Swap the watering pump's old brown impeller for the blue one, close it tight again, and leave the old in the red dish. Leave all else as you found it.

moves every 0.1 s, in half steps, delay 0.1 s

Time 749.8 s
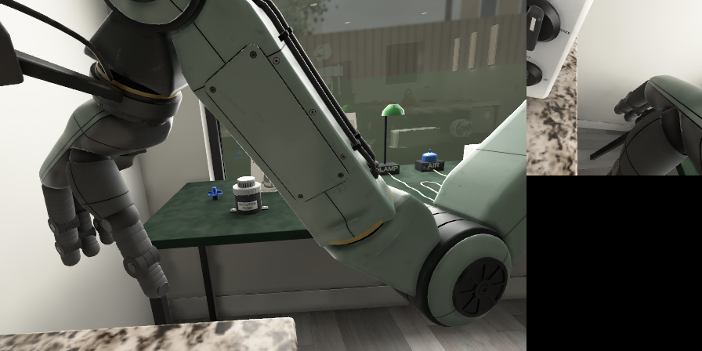C515 R458536311500600500415500552115t519487648i527625649m505626650r484626645e540543314

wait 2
Ri501500500m501500500r500488501
Ri502500500m502500500r500451492
Ri503500500m502500500r502430465
Rm502500500r503441438
Rr504473445
hold
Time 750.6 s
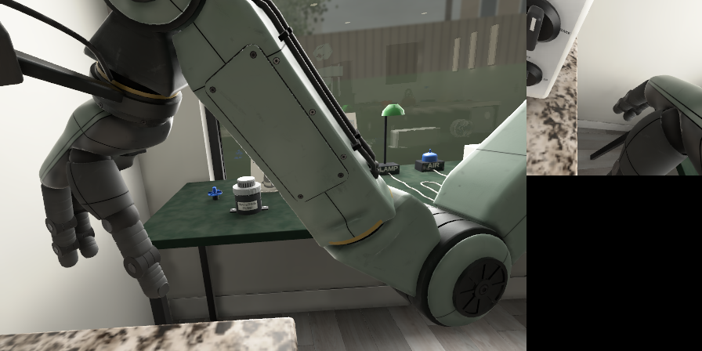C515 R458536311500600500415500552115t519487647i530625649m507626650r486554610e540543313

Rr500500491
hold
R500496500
R500486500e500486500
R500474500e500472500
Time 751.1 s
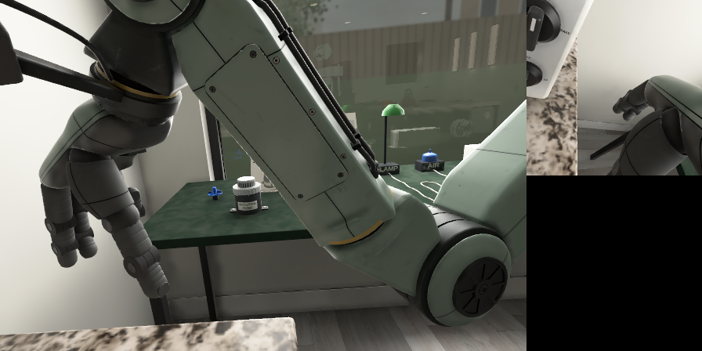C515 R458536311500600500415500552115t519487647i530625649m508626650r487549580e540543313

R500462500e500462500
R501452502e497456500
R500448500e496454498
R500456500e497458500
R500462500e500462500
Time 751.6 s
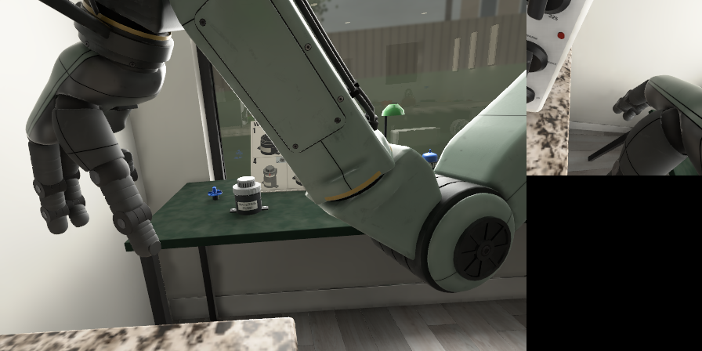C515 R458524311500600500415500552115t519487647i530625649m508626650r487549580e540533313

R500464500e503464500
R500460500e500460500
R501462502e500462500
R501462502e500462500
R500462500e500462500
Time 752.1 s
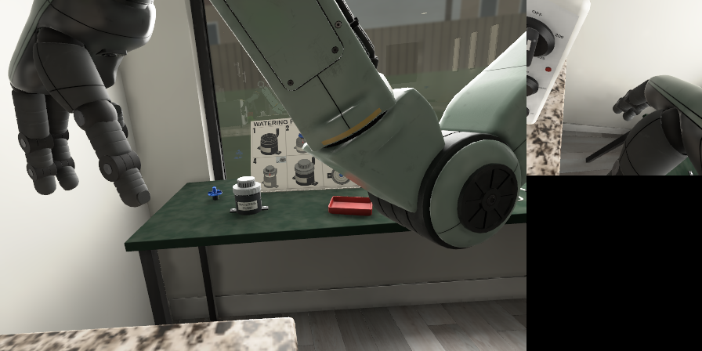C515 R458513311500600500415500552115t519487647i530625649m508626650r487549580e540522313

R500462500e502462499
R500462500e502462499
R500462500e500462500
R500462500e500462500
R500468500e503466500
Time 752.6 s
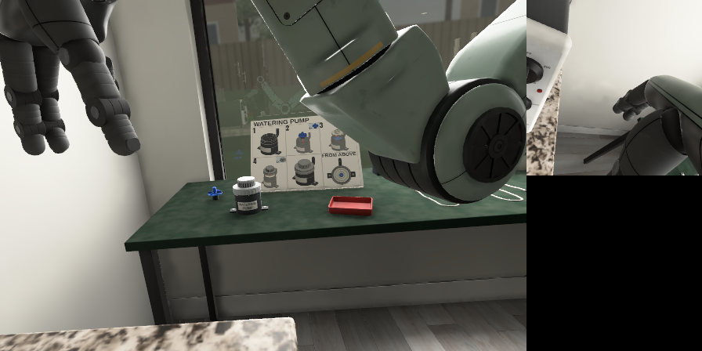C515 R458503311500600500415500552115t519487647i530625649m508626650r487549580e540511313

R500480500e506476501
hold
hold
hold
hold
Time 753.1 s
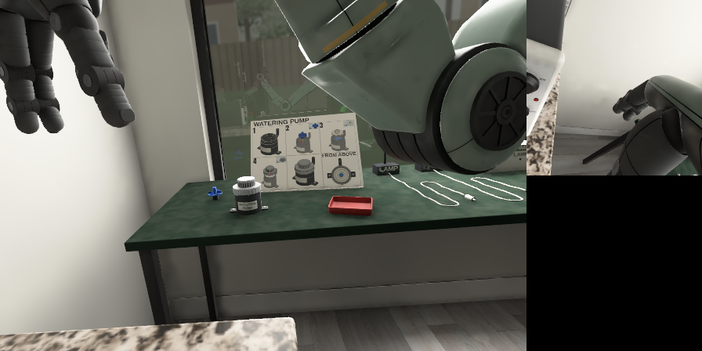C515 R458499311500600500415500552115t519487647i530625649m508626650r487549580e540506314

hold
B502500499
B510500495
B522500488
B534499481
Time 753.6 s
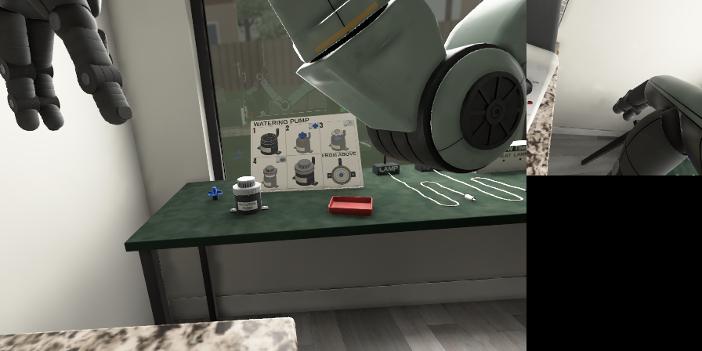C515 R456498314499600501415499553115t519487647i530625649m508626650r487549580e539506315

B544499476
B550499475
R500500503 B550499475
B546499476
B538499479
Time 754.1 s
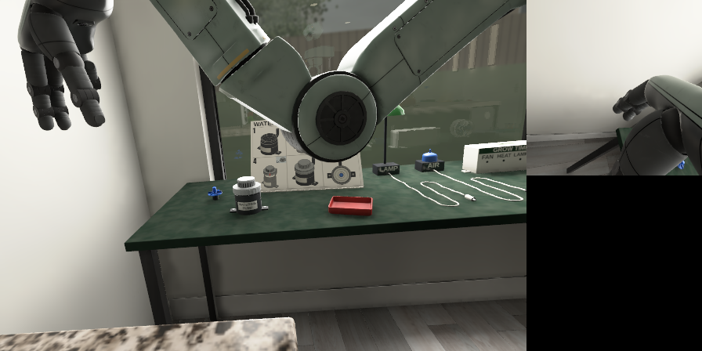C515 R434499346500600500420500561115t519487647i530625649m508626650r487549580e519506337

B527500485
R504496496 B513500494
hold
hold
hold
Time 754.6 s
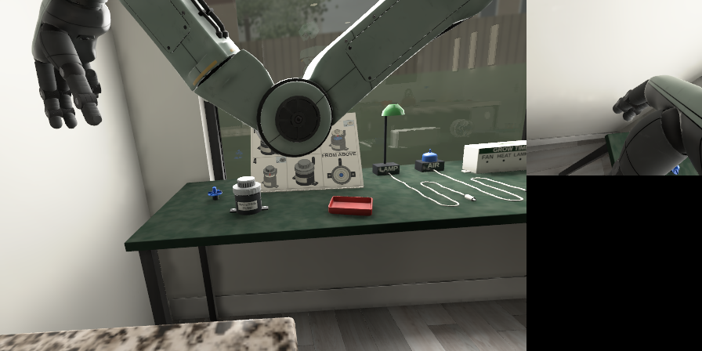C515 R427498358500600500423500563115t519487647i530625649m508626650r487549580e509506349

hold
R515518538501514507500t500501500i500497501m500499500
R535530569503528514500t500504501i500493501m500496500
R544534581504534516500t500507501i500490501m500492500
R544534584504536516500t500509501i500490500m500490500
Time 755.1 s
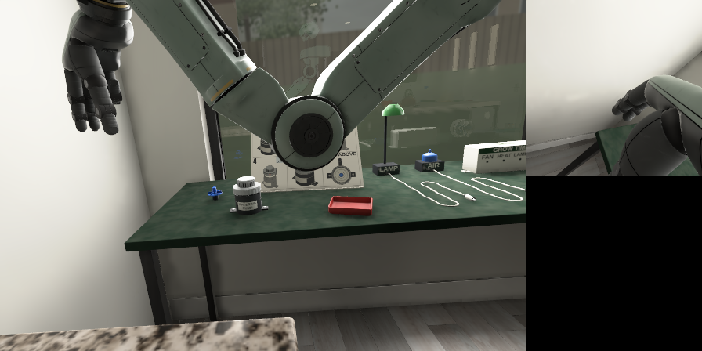C515 R432502367493600502432494573113t520489648i530619650m508623650r487549580e513512351

R539536585503536517500t500510500i500490499m500490500
R539538585501534516500t500510500i500490500m500490500
R542538585501534513500t500511500i500496500m500489500
R544538586500536511500t500505500i500496500m500495500
R542536588497536511500t500505500m500495500
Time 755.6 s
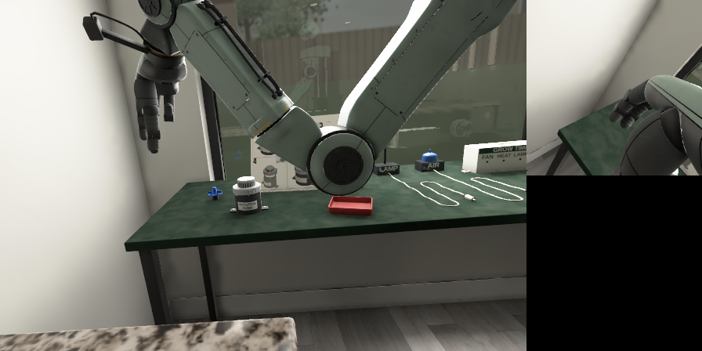C515 R442511388481598507458485590084t520504649i530606650m508608650r487549580e527524358

R541538589496536510500t500503500m500498500
R541540589496538507500t500514500i500494500m500493499r500500497
R542538591494538506500t500501500i500499500m500499500r500499500
R542538591494536503500r500500501
R541538589493536501500
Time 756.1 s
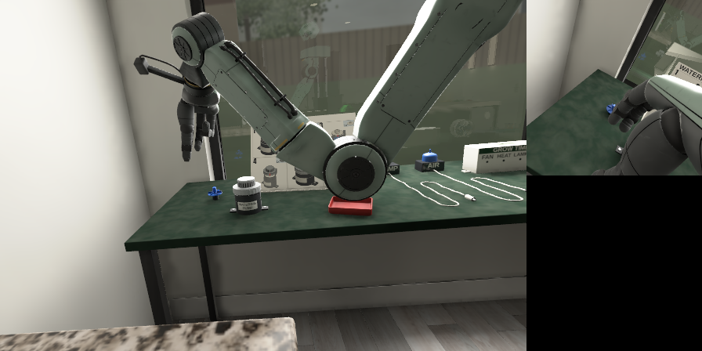C515 R455523415475596511497488599069t520513649i530601650m508602650r487548579e536530367

R541538589493536499500
R539538591493536496500
R538536589493538496500
R538536589493538493500
R537536588493536490500
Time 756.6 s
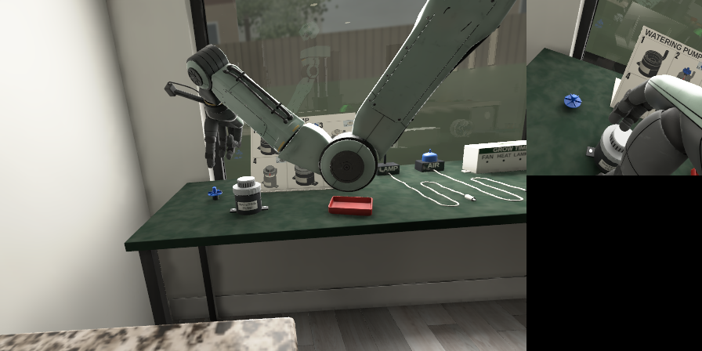C515 R465533438480597511528495596074t520509649i530603650m508603650r487549580e538530377

R537534585493534490500
R535532581494534492500
R531528571497530492500
R518516541497518494500
R507504513
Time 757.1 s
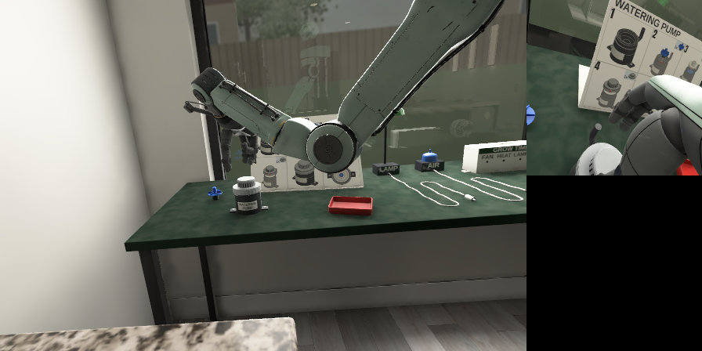C515 R477543462492599509558498581074t520509649i530603650m508603650r487549580e534524390

hold
hold
R506516492497486494500t500502500i500498500m500498500
R513532484493474490500t500505500i500495500m500495500
R514538486490470490500
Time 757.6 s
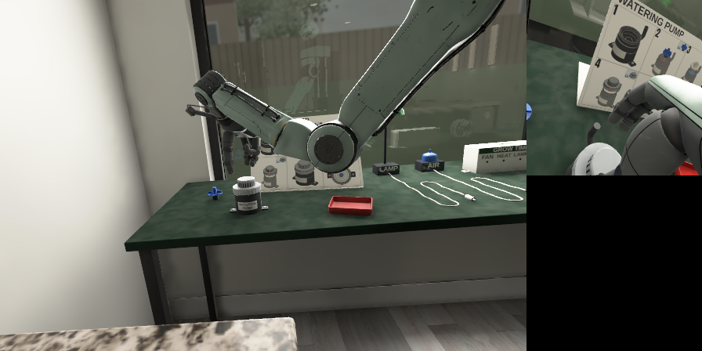C515 R477544461494600507556498583074t520510649i530602650m508603650r487549580e535524390

R511538489490472490500t500505500i500496500m500495500
R507538493494484494500t500504500m500498500r500500499
R501536496t500514499i500493500m500494499r500500497
R501520499t500501500i500499500m500499500r500499500
R501506499r500500501
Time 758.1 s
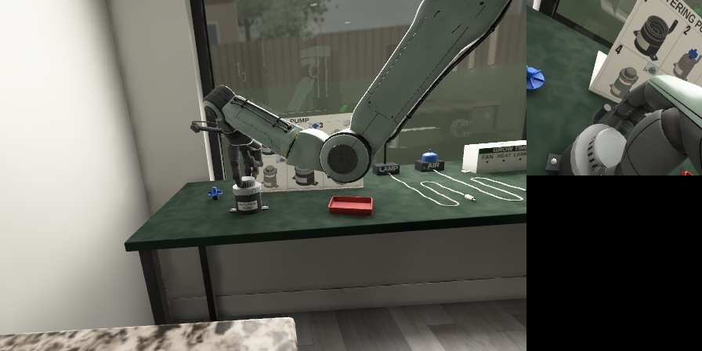C515 R480555458500600500539500592055t520520649i530594650m508595649r487549578e541529388

Rt500495500
Rt500497500
Rt500502500i500498500m500498500
R500500500500498500500t500506500i500495500m500495500
R500500500500496500500
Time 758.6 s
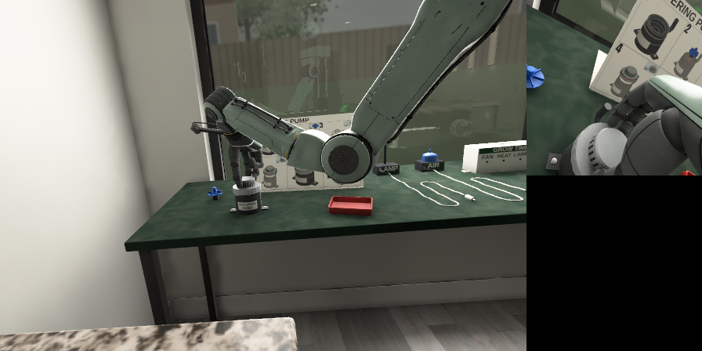C515 R480556458500600500539500592061t520516649i530596650m508595650r487549580e541529387

R500500500500496500500t500505500i500495500m500495500
R500498500500496500500t500499500i500495500m500495500
R500498500500494500500i500495500m500495500
R500500500500488500500t500501500i501500500m500499500
R499500499500478500500t500517498i500495499m500494498r500500498
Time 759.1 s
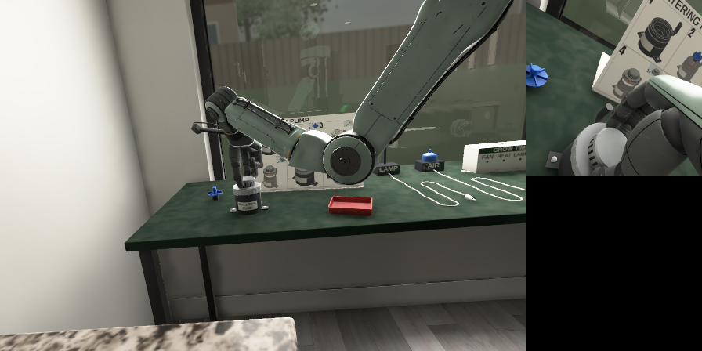C515 R480556458500600500534500594051t520518649i530588650m508588650r487549580e542530387

R499500499500466500500t502532493i499488497m500488496r500500496
R499500501500444500500t502540488i498482495m500482493
R499498501499426501500t500538489i498482496r500500496
R500498503500420503500t496538489i498481496m500481494r500500497
R499496501500418503500t493538488r500500497
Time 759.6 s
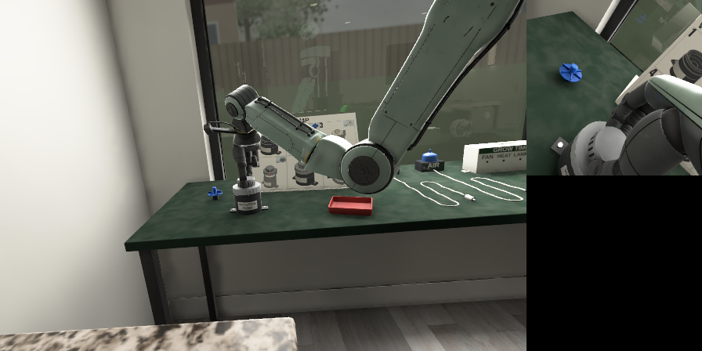C515 R480556458501600499487501599045t528523649i530587649m507587649r487549575e551535385

R499498501501418501500t492539488r500500497
R500498503501422501500
R501498504499424501500r500501497
R501498504499424501500
R503498506499426501500t497540488i499483496r500501497
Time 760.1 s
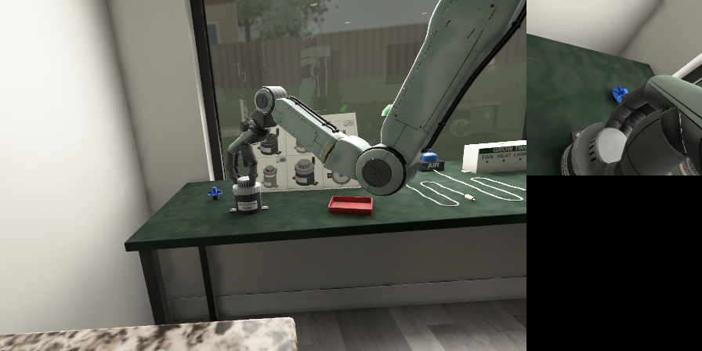C515 R480556457501600500423501563045t522522649i530586650m507587650r487549571e560537388

R501498507499426501500
R501498507500424500500t496540488r500501498
R501498507500422500500
R500498508497418500500
R499498507497416500500
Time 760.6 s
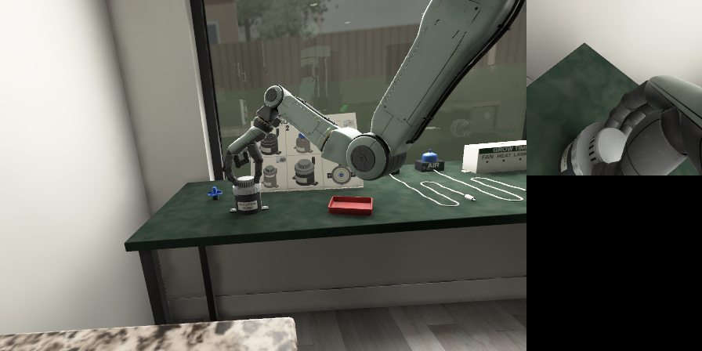C515 R480556457500600501400500495045t522522649i531585650m507588650r487551568e559533399

R497498508500414500500
R497498508500420500500
R497498508499450499500
R496498507499482499500t495539488r499501500
R496498507
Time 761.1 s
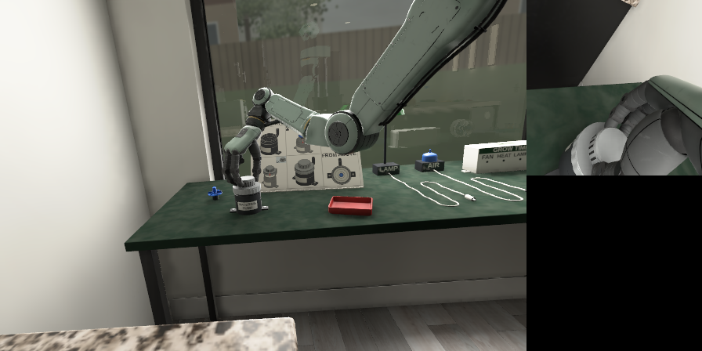C515 R481555457500600500422500437045t522523649i532586650m507588650r487551568e550520414

hold
Rt496530492i498487497m500485495
Rt498510498i499496499m500495499
R496498507501498499500t500499500i500501500m499500500
R496498507501496499500m499500500
R496498507500502500500t499499500m499500500
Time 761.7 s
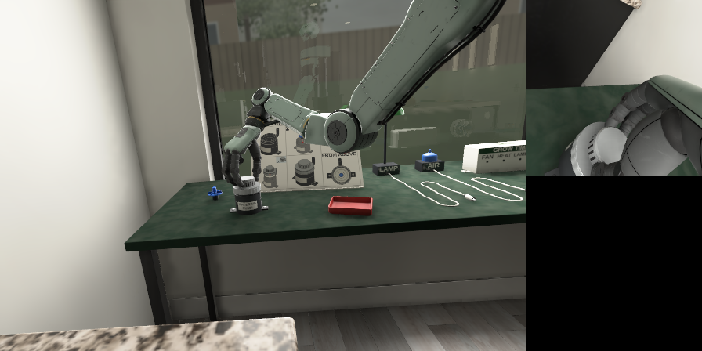C515 R481555457500600500423500436048t523522649i532587650m508589650r486552568e550520414

R497500503500534500500i499500500m500501500
R500500500501568499500t499498500i499501500m501503500
R503500500500582500500t499495500i499505500m501506500r501498503
R501500499500584500500t498495500i499507500r501499506
R500500500500584500500t498498500i499505500r500499506
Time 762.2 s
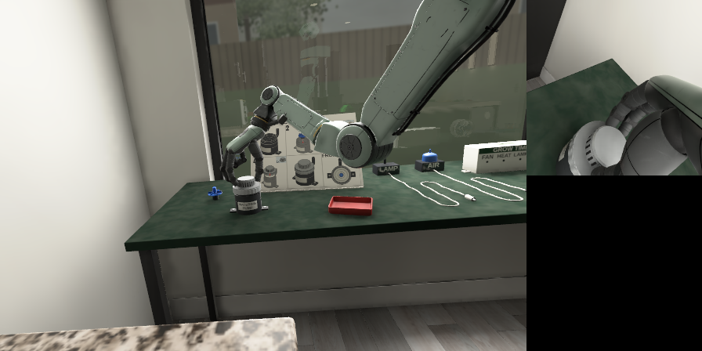C515 R480555458500600500402500480057t521517649i531592650m508594650r486550569e555527407

R499502499500580500500t499501500r500499507
R500502500500578500500i500499500r500499506
R501500499501576499500r500499505
R500500497501574499500
R499502499501574499500
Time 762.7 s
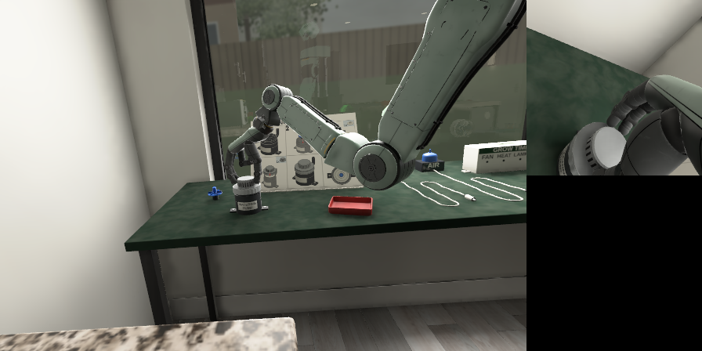C515 R480555458500600499415501553060t520516649i531595650m508596650r486549579e560536392

R500502500501574499500
R500502500501576499500
R499502499501576499500
R499500499501576499500
R500500500500578497500
